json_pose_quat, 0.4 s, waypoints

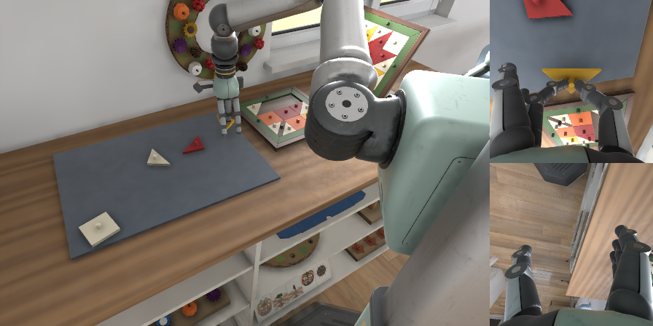R 424 -139 247, -1 -1 -100, 47 88 -1, 126, tips 0 -75 145, 23 74 147, 0 74 147, -23 74 147. L 420 542 73, 0 -1 -100, 89 47 0, 7, tips 0 14 144, 23 -87 141, 0 -11 146, -23 -79 145. Base. Camera -406 294 646, 73 16 -67, 24 -97 3
{"right": {"position": [0.424, -0.139, 0.247], "rotation": [0.004, -0.244, -0.970, 0.005], "gripper": 0.126, "thumb": [0.000, -0.075, 0.145], "index": [0.023, 0.074, 0.147], "middle": [0.000, 0.074, 0.147], "ring": [-0.023, 0.074, 0.147]}, "left": {"position": [0.420, 0.542, 0.073], "rotation": [0.004, 0.517, 0.856, -0.004], "gripper": 0.007, "thumb": [0.000, 0.014, 0.144], "index": [0.023, -0.087, 0.141], "middle": [0.000, -0.011, 0.146], "ring": [-0.023, -0.079, 0.145]}, "base": [0.000, 0.000, 0.000]}

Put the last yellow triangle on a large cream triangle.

{"left": {"position": [0.536, 0.472, 0.072], "rotation": [0.008, 0.673, 0.740, -0.005], "gripper": 0.000, "thumb": [0.000, 0.007, 0.142], "middle": [0.000, 0.001, 0.141]}}
